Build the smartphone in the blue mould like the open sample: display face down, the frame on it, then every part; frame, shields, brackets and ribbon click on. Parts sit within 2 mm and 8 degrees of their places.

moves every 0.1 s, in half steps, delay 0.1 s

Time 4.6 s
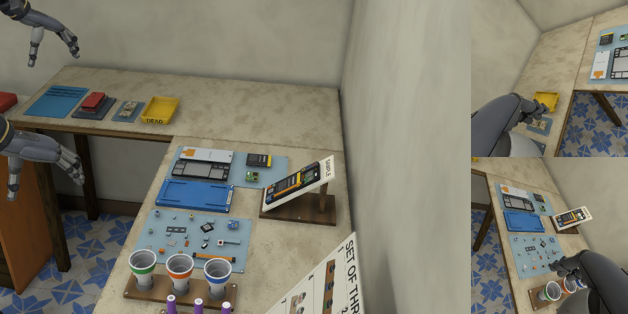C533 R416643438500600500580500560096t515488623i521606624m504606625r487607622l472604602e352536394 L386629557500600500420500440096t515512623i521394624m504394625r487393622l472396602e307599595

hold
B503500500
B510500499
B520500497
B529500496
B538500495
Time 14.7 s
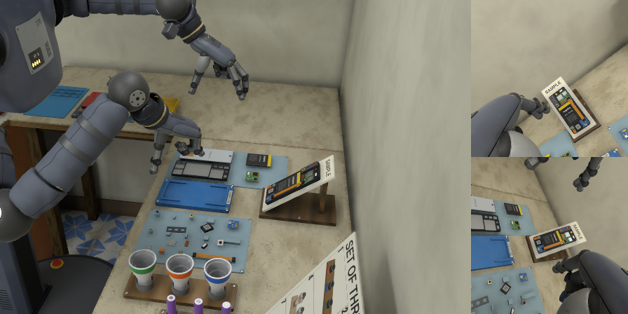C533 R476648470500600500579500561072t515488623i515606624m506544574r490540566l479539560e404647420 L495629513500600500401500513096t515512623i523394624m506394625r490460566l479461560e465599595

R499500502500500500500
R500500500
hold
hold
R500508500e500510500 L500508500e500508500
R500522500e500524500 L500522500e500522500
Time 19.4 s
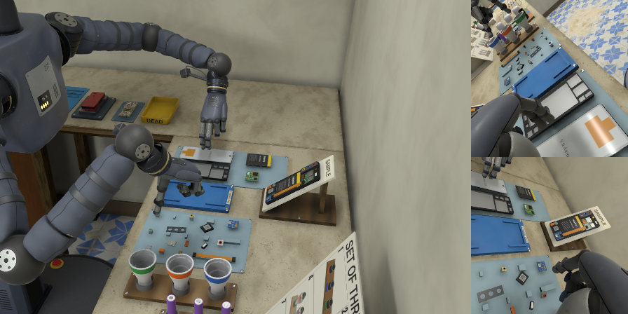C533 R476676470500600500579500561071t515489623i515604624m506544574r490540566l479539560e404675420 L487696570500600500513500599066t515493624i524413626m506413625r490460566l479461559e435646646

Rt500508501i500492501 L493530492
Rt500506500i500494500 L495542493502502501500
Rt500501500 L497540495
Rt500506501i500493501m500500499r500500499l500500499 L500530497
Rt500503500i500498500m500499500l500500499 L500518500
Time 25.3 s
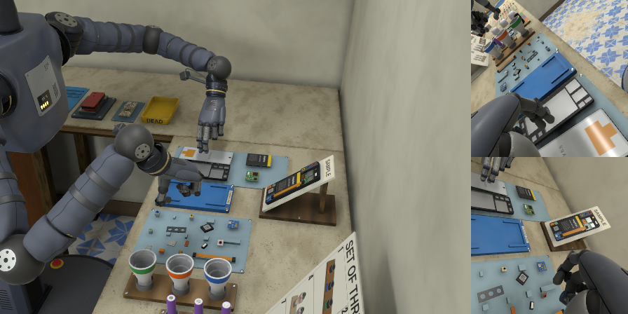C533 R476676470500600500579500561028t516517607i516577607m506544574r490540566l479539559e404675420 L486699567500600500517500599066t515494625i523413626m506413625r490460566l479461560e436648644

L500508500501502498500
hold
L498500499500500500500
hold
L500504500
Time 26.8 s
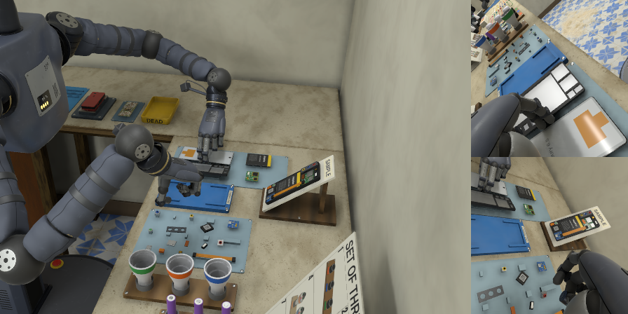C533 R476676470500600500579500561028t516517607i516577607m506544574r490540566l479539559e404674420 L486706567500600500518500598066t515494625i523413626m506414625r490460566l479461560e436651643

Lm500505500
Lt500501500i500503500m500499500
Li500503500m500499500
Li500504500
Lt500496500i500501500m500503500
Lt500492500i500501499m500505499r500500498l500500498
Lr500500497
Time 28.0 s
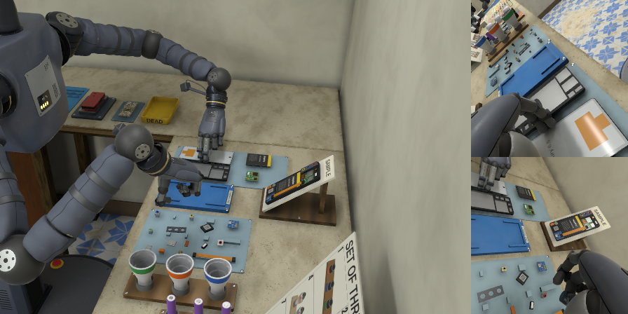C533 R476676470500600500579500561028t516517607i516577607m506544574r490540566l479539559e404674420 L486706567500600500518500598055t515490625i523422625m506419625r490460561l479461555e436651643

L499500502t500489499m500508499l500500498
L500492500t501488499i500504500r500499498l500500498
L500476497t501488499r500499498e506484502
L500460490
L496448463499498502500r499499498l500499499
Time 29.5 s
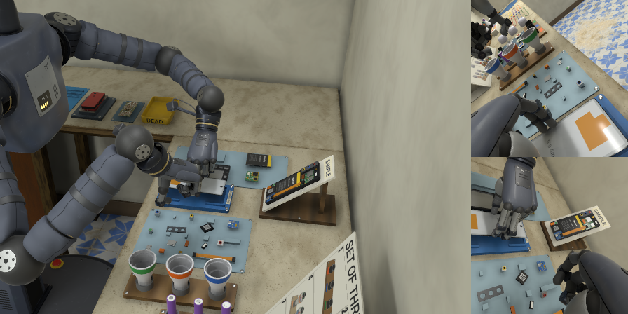C533 R476676470500600500579500561028t516517607i516577607m506544574r490540566l479539559e404674420 L481700518496600495513505599054t515490624i524422625m506419626r490457556l478458551e454654615

hold
L500500503498500499500
hold
hold
L500504500497498500500
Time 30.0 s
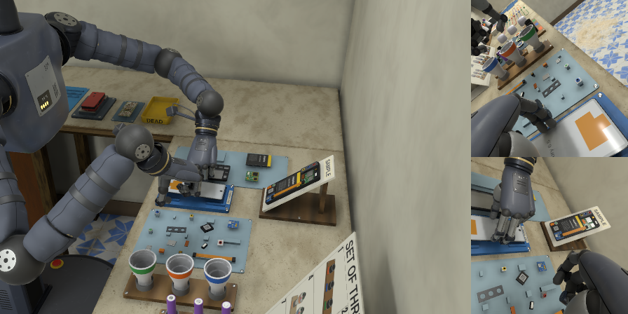C533 R476676470500600500579500561028t516517607i516577607m506544574r490540566l479539559e404674420 L481701518496600495513506599054t515490624i524422625m506419626r490457556l478458551e454655615

L501510498497496500500
L500512500
L498510499
L500508500
L501504498
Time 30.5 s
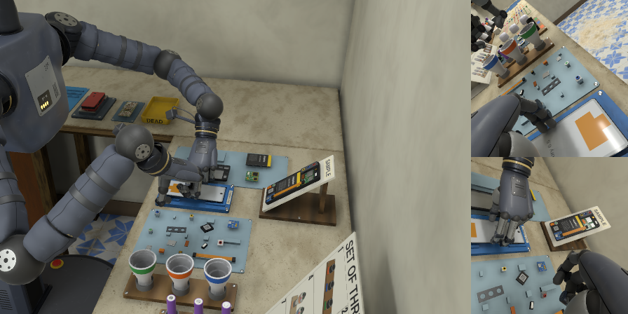C533 R476676470500600500579500561028t516517607i516577607m506544574r490540566l479539559e404674420 L481703518496600493511507599054t515490624i524422625m506419626r490457556l478458551e453657615

hold
L503500500498500499500
L502502501498500496500
hold
L499502502500500497500
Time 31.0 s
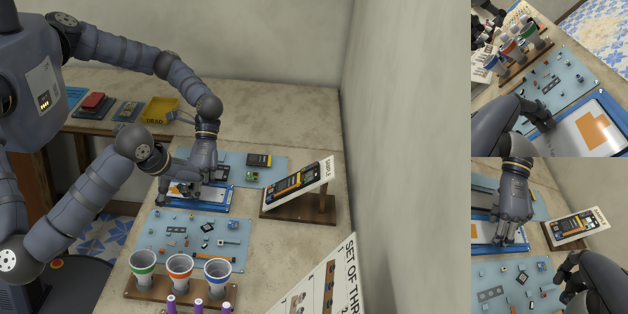C533 R476676470500600500579500561028t516517607i516577607m506544574r490540566l479539559e404674420 L481704518498600493512508599054t515490624i524422625m506419626r490457556l478458551e453657616

L498502503500500497500
L498502503502500497500
L499500502504500498500
L501500498507500501500
L500504497508500499500
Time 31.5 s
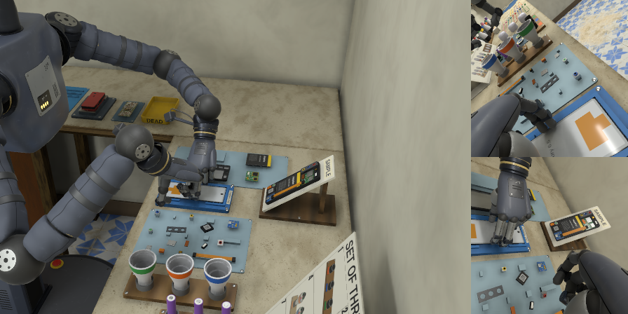C533 R476676470500600500579500561028t516517607i516577607m506544574r490540566l479539559e404674420 L481704518500600496512504599054t515490624i524422625m506419626r490457556l478458551e453656615

L500504497507500498500
L498504499
Lt501492500i500501500m500505499r500500502l501501501
Lt500499500i500495500m500498499r500501504l501501504
Lt500504500i500491500m500494500r500502508l501502507
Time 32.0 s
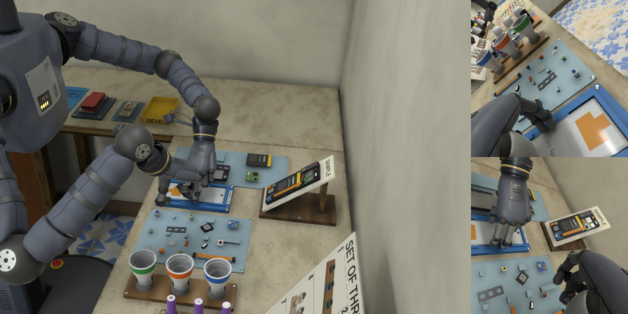C533 R476676470500600500579500561028t516517607i516577607m506544574r490540566l479539559e404674420 L481705518501600499512501599055t515489625i524421625m506419626r490458558l479459553e454656614

Lt500505500i500491500m500493500r500501505l500501504
Lt500506500
Lt500505500r500500502l500500502
hold
Lt500501500r500500502
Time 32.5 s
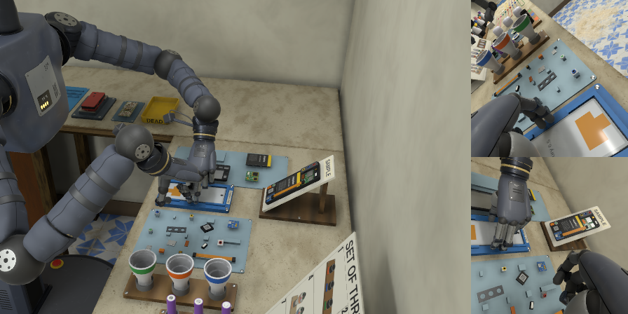C533 R476676470500600500579500561028t516517607i516577607m506544574r490540566l479539559e404674420 L481705518501600499512501599069t515496625i524412625m507412626r490459564l479460559e454656614

Lt500499500r500500502
Lt500498500l500501501
L500500503r500501501
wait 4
L500496500
L499488502
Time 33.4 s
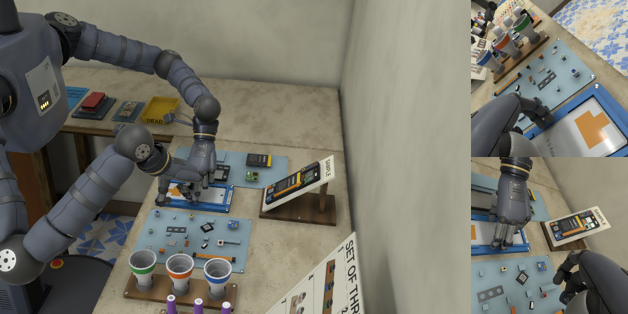C533 R476676470500600500579500561028t516517607i516577607m506544574r490540566l479539559e404674420 L481705518501600499512501599068t515494625i524412625m507412626r490460566l478461560e453656614

L499472507
L502460520e504474518
L505460552502500501500
L506472586502502501500
L507488605502502501500
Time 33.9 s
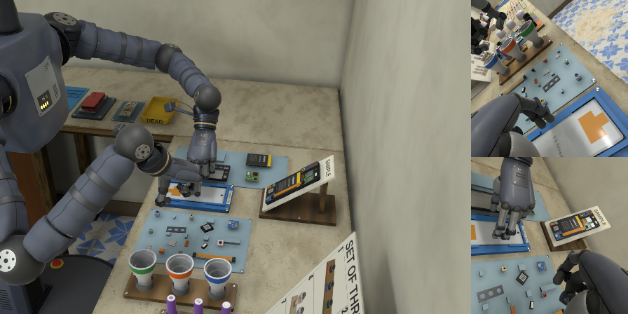C533 R476676470500600500579500561028t516517607i516577607m506544574r490540566l479539559e404675420 L482697526500600499512501599068t515494625i524412625m507412626r490460566l478461560e451651624

L508502603502502501500
L506514573
L502520540
L500516516
hold
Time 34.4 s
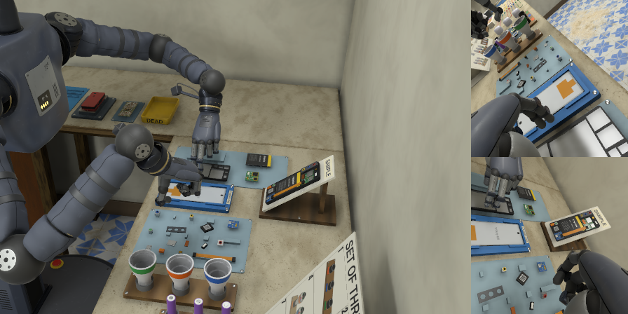C533 R476676470500600500579500561028t516517607i516577607m506544574r490540566l479539559e404675420 L483699546500600500513500599068t515494625i524412625m507412626r490460566l478461560e444651635

hold
hold
L501508498
L500516497500502500500
L498522499
L500522500
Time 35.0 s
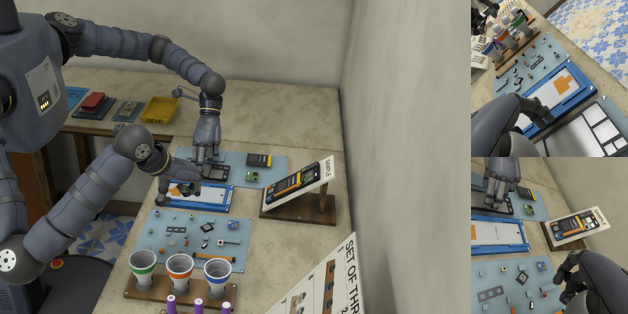C533 R476676470500600500579500561028t516517607i516577607m506544574r490540566l479539559e404675420 L483702546500600500514500599068t515494625i524412625m507412626r490460566l478461560e444652634

L500516500
L500510500
Le503494500
hold
hold
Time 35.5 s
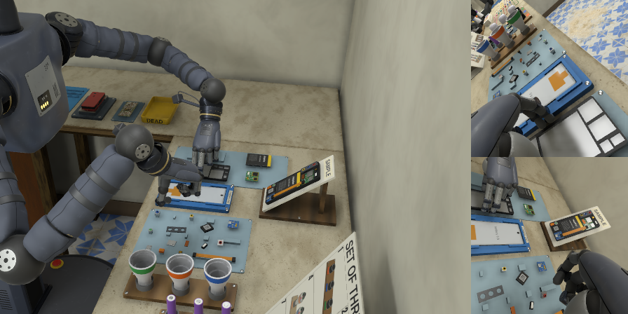C533 R476676470500600500579500561028t516517607i516577607m506544574r490540566l479539559e404674420 L483705546500600500514500599068t515494625i524412625m507412626r490460566l478461560e444652634

Lt500496500i500504500m500504500
Li500505500m500505500
Lt500501500i500505500m500505500
Lt500497500i500501500m500501499
Lt500491500i500503500m500504499r500499498l501499498
Lt501489500i500503500r500500497
Lt501489500i500505500m500505500r500500497l501500497
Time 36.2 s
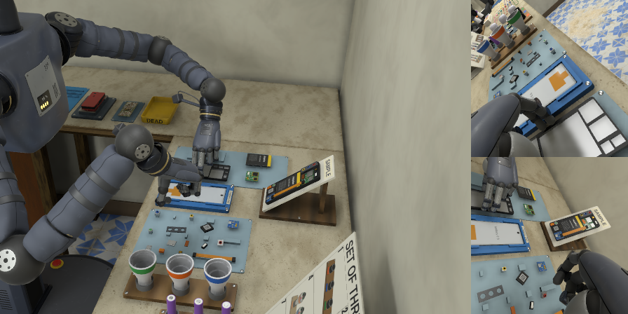C533 R476676470500600500579500561028t516517607i516577607m506544574r490540566l479539559e404674420 L483705546500600500514500599059t515490625i524416625m507416625r490460565l479461559e444652634

Lt501490499i499506500m500506500r500500497l500500497
Lt501489499i499506500r500500497
Lt501487499i499505500m500507499r500500497l500500498
Lt501486498i500506499m500508498r500500497l501499498
Rt501504500i500496501 L498502499l501499498
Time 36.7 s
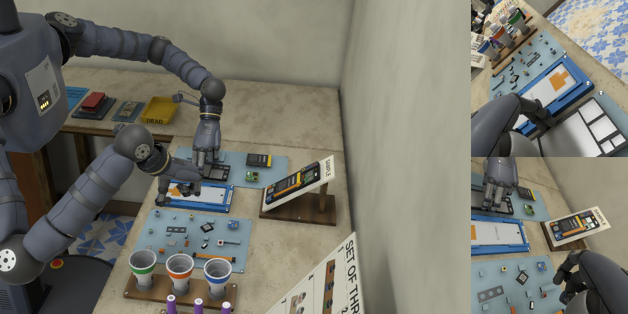C533 R476676470500600500579500561028t516517607i516577607m506544574r490540566l479539559e404674420 L483705546500600500514500599055t515488625i524420626m507417625r490460560l479460554e444652634

Rt501505500 L498498499r500499497l500499498
Ri501495500 L498490499
Rt500503500i500495500 L499472494
Ri500496500 L500458484m499507499r499499499l500499498
L495456451498500503500
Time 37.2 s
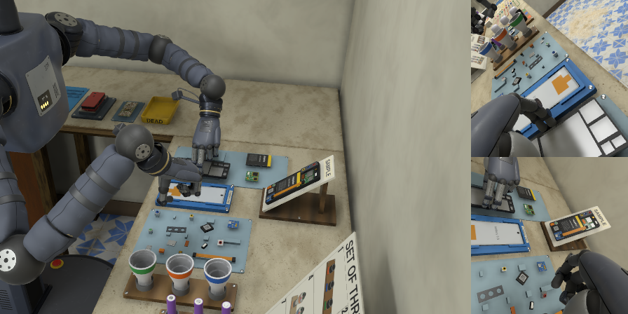C533 R476676470500600500579500561019t517523607i517570608m506544574r490540566l479539559e404674420 L483700544500600500514500599055t515489624i524420625m507417625r490459557l478459552e445650633

Rt500502500i500499500 L493464415495500503500
Rt500500499i500498499 L491484394495498503500r500499499
Rt500501500i500499500 L491504394495498503500e534512428
Rt500501499i500498499 L492520425e522512446
Rt501501500i500501500 L497524462497500500500
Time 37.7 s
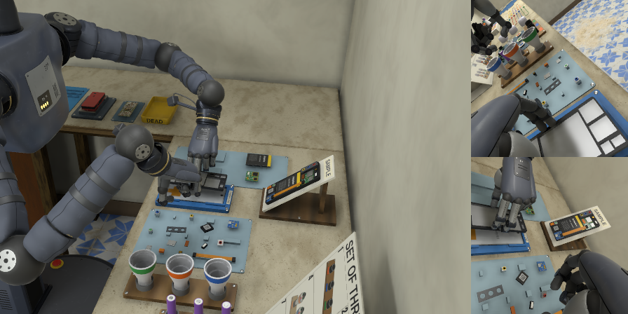C533 R476676470500600500579500561017t516524606i517568608m506544574r490540566l479539559e404675420 L481697520497600496513504599055t514488624i524420625m507417625r490458556l478458551e454652617

L499516489
L498506499
hold
L500500500
hold
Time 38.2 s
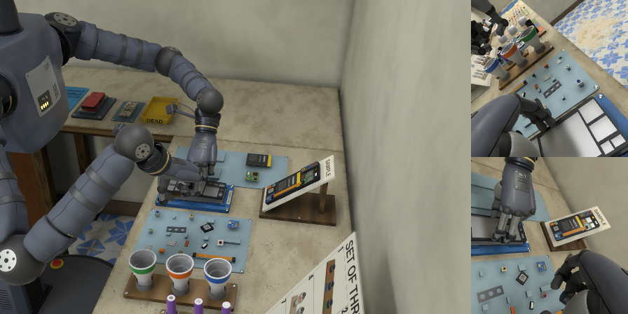C533 R476676470500600500579500561017t517525606i517569607m506544574r490540566l479539559e405675420 L481699518497600495513505599055t514488624i524420625m507417625r490458556l478458551e454654616

L500506500498498499500
L498512499
L497514500500498500500
L500510500
L500506500
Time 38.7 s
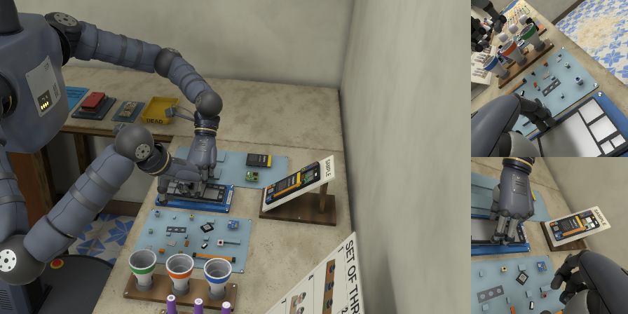C533 R476676470500600500579500561017t517525606i517569607m506544574r490540566l479539559e405675420 L480702518497600495512506599055t514488624i524420625m507417625r490458556l478458551e453655616

L500502500
L503502500
L503500500500500497500
L500500500
L499502502498500496500
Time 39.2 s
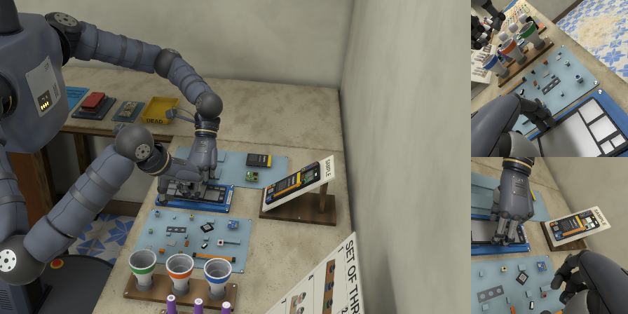C533 R476676470500600500579500561017t517525606i517569607m506544574r490540566l479539559e405675420 L481703518498600494512506599055t515488624i524420625m507417625r490458556l478458551e453655616

hold
L500502503500500497500
L500502503502500497500
L499502502504500498500
L500502500507500501500
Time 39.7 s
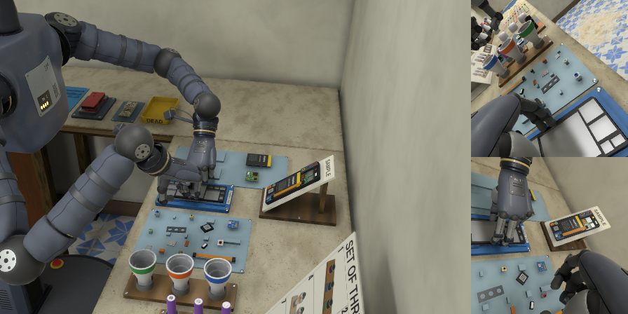C533 R476676470500600500579500561017t517525606i517569607m506544574r490540566l479539559e405675420 L481703519501600495512505599055t514488624i524419625m506417625r490458556l478458551e453655616

L500502497508500499500
L500502497
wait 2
L500506500
L498510499502500501500
L500514500
